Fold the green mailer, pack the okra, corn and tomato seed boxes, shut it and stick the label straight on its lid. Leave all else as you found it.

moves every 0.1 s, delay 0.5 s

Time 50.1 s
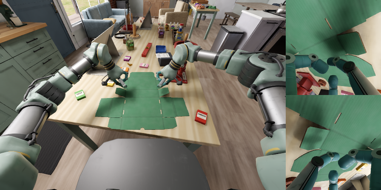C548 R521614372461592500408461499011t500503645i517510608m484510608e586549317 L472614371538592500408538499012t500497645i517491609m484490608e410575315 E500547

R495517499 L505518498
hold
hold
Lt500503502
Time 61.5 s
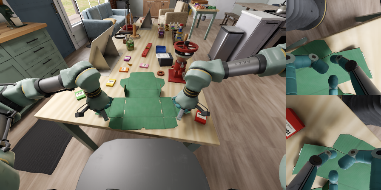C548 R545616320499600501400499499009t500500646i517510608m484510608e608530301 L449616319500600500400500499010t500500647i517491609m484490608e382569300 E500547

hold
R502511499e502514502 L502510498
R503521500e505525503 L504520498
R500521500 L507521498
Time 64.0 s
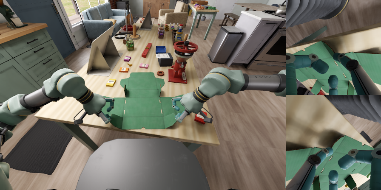C548 R536612320462592500408462500010t500502646i517510608m484510608e620542294 L460612318538593501407538499011t500497645i517491609m484490608e378580293 E500547

R472526498t500495503e474516522 L527526499t500508505
R478528498t500494504e477517518 L522528500t500507505
R485528498t500493505 L515528500
R490525498t500494504 L510525499t500506503
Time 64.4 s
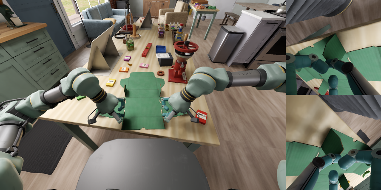C548 R522614319461592500408461499017t500512639i517510608m484510608e610544302 L473614318539592500408539499018t500488639i517491609m484490608e389584300 E500547

R495518499t500493504 L505518498t500505503
Rt500493504 Lt500507504
hold
Rt500488508
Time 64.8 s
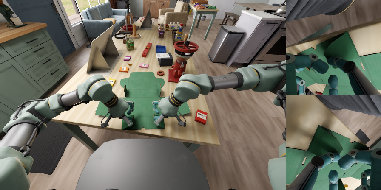C548 R514622318461592499408461499014t500507642i517510608m484510608e603549309 L482622317539592500408539499012t500495644i517491609m484490608e395590302 E500547

Rt500486509 Lt500511507
Lt500512508
Rt500486508 Lt500514508
R499503499t500485509 L503503499t500515509
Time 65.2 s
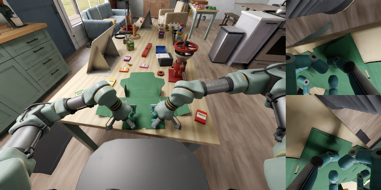C548 R512627319460592500408460499014t500507642i517510608m484510608e602552310 L483627318539592501408539499015t500492642i517491609m484490608e395593301 E500547

R501486499t500484509 L500486499t500516509
R506466499499500498500t500482510 L496466498500500502500t500517510
R515450499500500496500t500482509e511461489 L486450498500500504500t500518510
R524440499500499495500t500488505 L476440498501500505500t500512505
R534442499500499493500t500499500 L466442499500500507500t500502501
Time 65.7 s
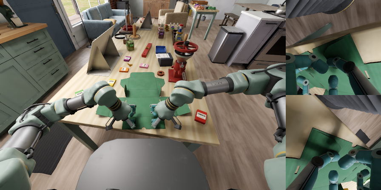C548 R512626319460592500408460499014t500508642i517510608m484510608e602552310 L483627318540592501408540499015t500492641i517491609m484490608e395593301 E500547

R538449501500499493500t500509496 L462448501500499507500t500492496
R530464502t500512495 L469464501t500489495
R518480502500500497500t500509496 Lt500491496
hold
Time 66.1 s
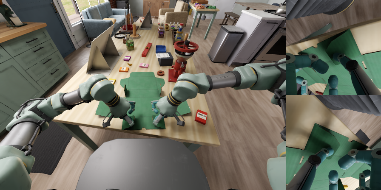C548 R516614318463593500407463499017t500489652i517510608m484510608e605542306 L480615317537593501407537499017t500511652i517491609m484490608e394584304 E500547

L498497500t500498499
hold
hold
hold
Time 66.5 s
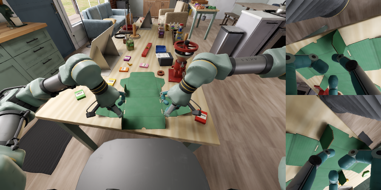C548 R526601319468595500405468498010t500498648i517510608m484510608e611533300 L470602318531595501405531498011t500502648i517491609m484490608e388572304 E500547

Lt500501500
Lt500512504i503498511m497498511
Lt500538509i517490531m483490531
Lt500559505i540477537m460477537
Lt500563497i548472525m452473525
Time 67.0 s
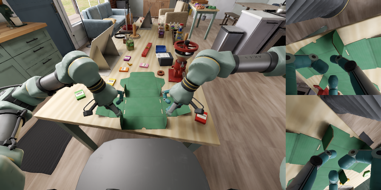C548 R526601319469595499405469499010t500500647i517510608m484510608e611533299 L469601318531595501405531498010t500500647i517491609m484490608e388572304 E500547

Lt500542493i534480509m465480509
Lt500525493i519489499m480489499
hold
hold
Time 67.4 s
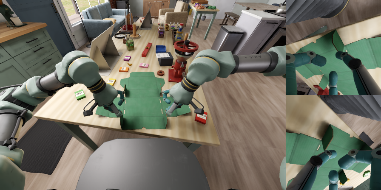C548 R526601319469595500405469499010t500500647i517510608m484510608e611533299 L470601318531595501405531498059t500536655i533481639m467481639e388572304 E500547

Ri500500501m500500501 Lt500501499
Rt500488504i503502511m497502511
Rt500463508i517510531m483510531
Rt500442505i540523537m460523537
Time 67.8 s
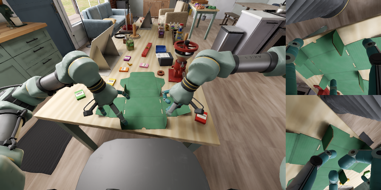C548 R526601319469595499405469499010t500500647i517510608m484510608e611533299 L470601318531595501405531498142t500581648i570460647m430460647e388572304 E500547

Rt500438497i548528525m452528525
Rt500458494i534520509m465520509
Rt500474493i519511499m480511499
hold
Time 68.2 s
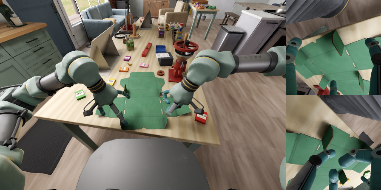C548 R526601319469595499405469499025t500486652i521512622m480512622e611533299 L470601318531595501405531498142t500582647i571459647m429459647e388572304 E500547

Ri504502499
R497498500500499499500t500503499i497498500m503498500 L500499499501501500500t500496500i497502500m504502500
R482495506501492495500t500510499i493496500m508495500 L501500499503507496500t500488500i490506500m510506500
R463492514502484491500t500509502i489494504m511494504 L502502500507513492500m510506500
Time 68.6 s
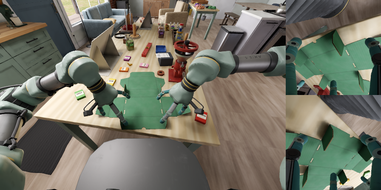C548 R526601319469595499405469499139t500423649i567539647m432539648e611533299 L470601318531595501405531498142t500582647i571459647m429459647e388572304 E500547

R448489521502478488500t500501499i499499499m501500499 L502503500510517488500t500491499i491505499m509505499
R442488525502475486500t500500499i498499499m502499499 L502503500512519487500t500494499i491505499m509505499
R446492533501474486500i501500498m499501498 L502502498513519486500t500495500i491505500m510506500
R454498541500474486500t500503500i499499499m502499499 L503501498513519486500t500494500i490506500m511506500
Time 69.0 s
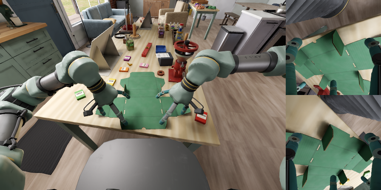C548 R525601320470595499405470497138t500423647i566538647m433538647e609532301 L470601318531595501405531500137t500576647i566462647m434462647e388572304 E500547

R464506551499476487500t500511502i486492502m514492502 L503500497514519487500t500493500i489506500m511506500
R472514555499479489500t500502500i499500500m501499500 L504500497515518487500t500492500i490506500m511506500
R481528549499485493500t500507501i491495501m508495501 L504499496516518487500t500492500i490506500m511506500
R487541539t500496499i506504499m494503499 L504498495517517487500t500492500i490506500m510506500
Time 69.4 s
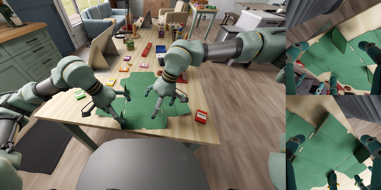C548 R510598327484599495405484473129t500427647i562536647m437536647e586525313 L471602319544590504412542522111t500566646i554469647m446469646e384577298 E500547

R493551523i505503499m495503499 L503498495518517487500t500492500i490505500m505503500
R498553512 L503498495518516488500t500491500i495502500m504503500
R500547503 L503498495519515488500t500489500i496502500m503502500
R501538500 L503499494519515488500t500492500i499501500m501500500
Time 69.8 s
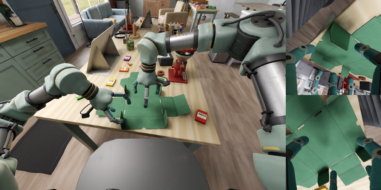C548 R500602343499600491413495451116t500433647i556533648m443533648e563525319 L472602318558581507426549546086t500557647i542476647m459476647e379582291 E500547

R501527499 L504499494520514488500t500493499i488507497m511506497
R500520499 L505499495520514488500t500497500i499501500m501501500
R500516499 L506499495521513488500t500494499i494504498m507504499
R501513499 L505498495521512488500t500498500i505497501m496498501
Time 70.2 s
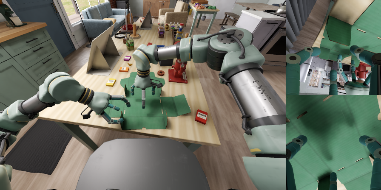C548 R498618350500600491415495448125t500429647i561535647m439535647e557537323 L473602317570571511442547567067t500545647i534480647m465480647e374587283 E500547

R502512498 L504499495522511489500i504498501e492509475
L503500495522510489500t500501501
R502511499 L502501495523510489500
L501501494523509489500
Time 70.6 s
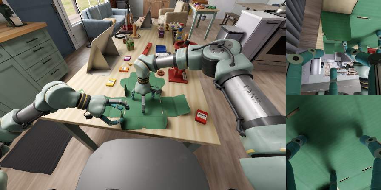C548 R498625350500600491414495448125t500429647i561535647m439535647e557542324 L475602316580558513460537584054t500538646i529483646m470483646e371591275 E500547

Rm498500500 L500501492523508489500
L500501491523507489500
L499502491524506489500
Rm497500500 L499503491524506490500
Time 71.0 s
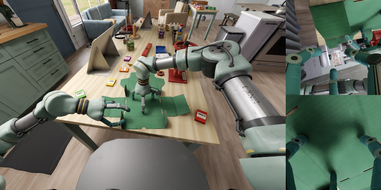C548 R497626351500600494414497449125t500429646i561535647m440535647e557542325 L476602315588545515474519595059t500538647i532482647m468481646e369595268 E500547

L499509493520504492500
L499515495514503494500
Rt500501501m496500500 L500520497
L500521498504501498500
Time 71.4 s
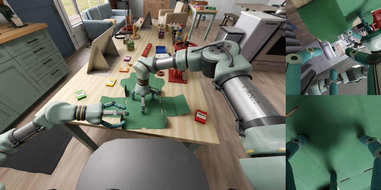C548 R497626351500600494414497449125t500429646i561535647m440536647e557542325 L476602312594530517483497599059t500538647i532482647m467481646e367598259 E500547

L501520500
L501517501
L501511507
Rm495499500 L500505513
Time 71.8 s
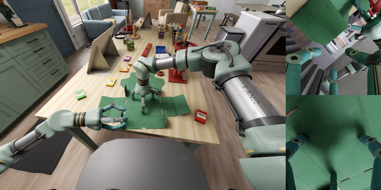C548 R497626351500600494414497449125t500429646i561535647m440536647e557542325 L475605310597519518486481597059t500538647i532482647m467481646e368603252 E500547

L500498516498500500500
L500494516496500500500
Rt500502501 L500490515494501499500
L500487516493501498500
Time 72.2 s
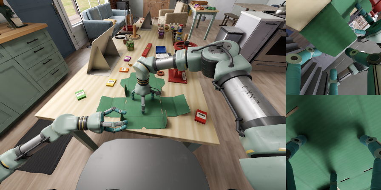C548 R498626351500600494414497449125t500429647i561535647m440536647e557542325 L475611311597518518486479597059t500538647i532482647m467481646e370606250 E500547

Rm496501500 L500485517491502497500
Rm498501500 L500484519490502497500i499503500
L500483523488503496500
Rm501502500 L499484527487503496500i499505499
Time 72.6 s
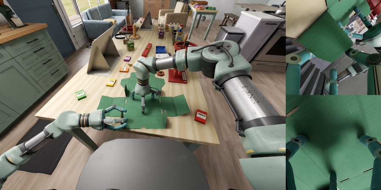C548 R497626351500600495414497449126t500429647i561535647m438535647e556542325 L475611315597518517486483598060t500538647i533479647m467481646e372607254 E500547

L499485530486503495500
Rm505502501 L499488532486502495500i499506499
Rm506501501 L500491535486502496500i499506500
Rt500504501i497498501m508499503 L500496537486501497500i500507500
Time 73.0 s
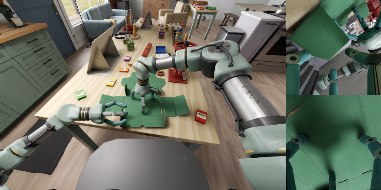C548 R498626352501600495414498449128t500429647i561535647m434534646e556542325 L475606320598517513488494599061t500538647i533478647m467481646e373606260 E500547

Rt500508501i492495501m513496503 L500500537489500498500i500508500
Rt500511502i488493502m517494504 L500505534493500499500i502508500
Rt500511502i490494502m518493504 L500509530497500500500
Rt500510502i495497501m516493503 L500512524i509509501
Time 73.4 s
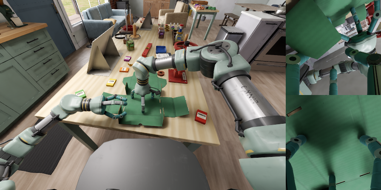C548 R498626352501600495414499448130t500428647i561535647m432535645e556542325 L475602329599513507491511599060t500538647i531477646m467481646e377606268 E500547

Rt500507501i501501499m511495502 L501512517i514509501
Rt500505501i505503499m508496501 Li518509502
Rt500504501i507504499m506498501 Li523508502
Rt500503501i506503499m504499501 Li526508502
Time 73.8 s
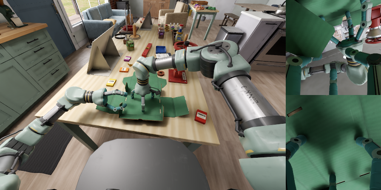C548 R498626352500600495415498448119t500429647i551529649m436536646e556542325 L474601339599512505492523597055t500538647i521476645m467481646e381606277 E500547

Rt500502501i505503499m503500501 Li529508502
Rm502500501 L501510500i532507502
Ri503502500m502501501 L501511502i534506502
Ri502501500 L502513509i535506501
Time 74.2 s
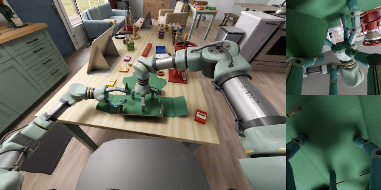C548 R497626352500600495415497448119t500429646i553531648m439534646e556542325 L474602343599513505492524597052t500538647i516478644m467481646e383605280 E500547

Rt500502501m501501501 L503515518i536506500
Rt500502500 L503518525i538506499
L504519527i539505498
L504518518i540504497
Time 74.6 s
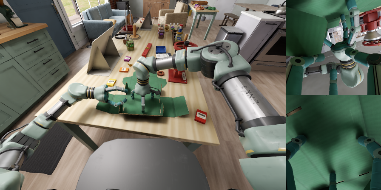C548 R497626352500600495415497448123t500428646i558534647m439534646e556542325 L474601344599513505492524597053t500538647i520480645m467481646e383605280 E500547

L504515508502500498500i538498496
Ri501500499 Li535499496
Li533499496
hold
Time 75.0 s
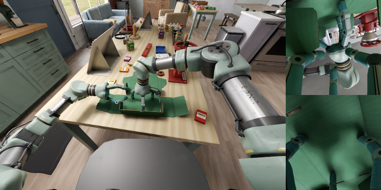C548 R497626352500600495415497448124t500428646i559534648m439535646e556542325 L474603351599514505492524597054t500538647i528489646m467481646e386604285 E500547

Li531499496
R502509496t500502501 Li530499497
R502503496t500501501i501501500m500501500 Li530498497
R502494497t500499501i503502500m499502500 Li529498497
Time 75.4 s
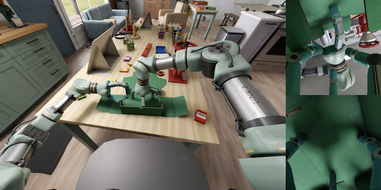C548 R497626352500600495415497448125t500428646i560534647m438534646e556543325 L474602353599513505492524597059t500538647i535485647m467481646e388604287 E500547

R500477502496506500500t500498501i504503500m498503500 Li529498497
R498458507497510500500m498503501 Li529499497
R497439507i504502499m499501500 Li529500497
R498433502499506500500i502501500
R499441491i501500500 Li529500497
R500455481 Li528500497
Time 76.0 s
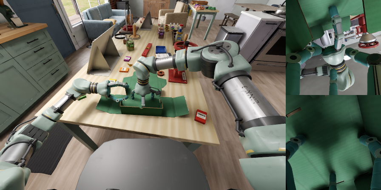C548 R498626351500600493415497448128t500427646i561535647m437535646e556542325 L474603353599513505492525597060t500538647i534482647m467481646e388604287 E500547

R499474471i499500500
R499492466e509487495 Li528501497
R499515472
R499534483t500502500i498499500m502499500
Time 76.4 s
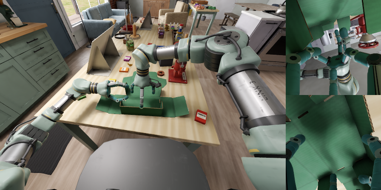C548 R497609352499600492410496456133t500426647i565538647m436537647e556530322 L474603353599513505492524597060t500538647i533481647m467481646e388604286 E500547

R500550493t500505501i494496502m507496502 Li528501498
R500557500t500503500i498498500m502499500
R501553504t500503500i495497501m506497501
R501545507t500509502i487493502m513492502 Li527501498
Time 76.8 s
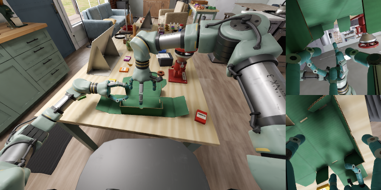C548 R496601344499600492410496456133t500426647i564537647m436537646e559525320 L474603353599513505492524597059t500538647i533481647m467481646e388604286 E500547

R502533507t500501500i498499500m503499500
R501523504t500497499i504503499m495503499 L502512497
R501516502m491505498 L502506497
R501513500 L502498498i526501498
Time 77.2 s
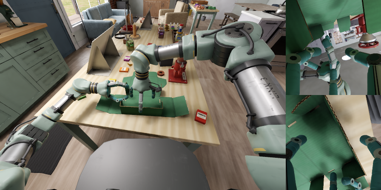C548 R496615342499600491410496456124t500429647i561535647m440535647e558535323 L474603353599513505492524597060t500538647i533481647m467481646e388604286 E500547

Ri502501499m492504499 L502490503i525501498
R501512500m491504499 L501484510500499498500
Rm491504499 L500484517488495499500i516501498
L499486523475491499500i505502499
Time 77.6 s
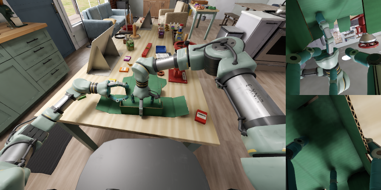C548 R496625344499600491410495456117t500431647i558534648m445532648e557540324 L474603353599513505492524597060t500538647i534481647m467481646e388604286 E500547

Rm492504499 L502489533463488499500i489501501
Rm491504499 L505491544458486498500i479499501
L508493553456485497500i480499501
Ri498498501 L509496558455485496500i486498500
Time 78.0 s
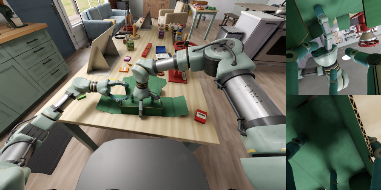C548 R496626344499600494410496457123t500429646i561536647m442534647e557541325 L475599355599513505492524597072t500538647i554483646m467481646e388602289 E500547

L508502558455484495500
Rt500501501 L507511554457484494500i496499500
Rm498500500 L504525541467487495500
Ri497498501m499500500 L502537526478491497500
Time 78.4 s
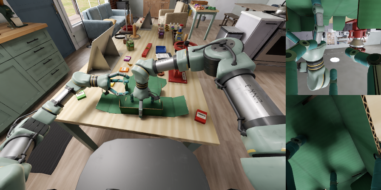C548 R496626344499600495410497456128t500428646i563536646m438536646e557540325 L475596365598515512481558580065t500538647i543483647m467481646e392597296 E500547

Ri496498501m500499501 L501541513
Rt500505501i492496502m507496502 L501537504
Rt500509502i488493502m513493503 L501525495
Rt500510502i488493502m514492503 L500513487
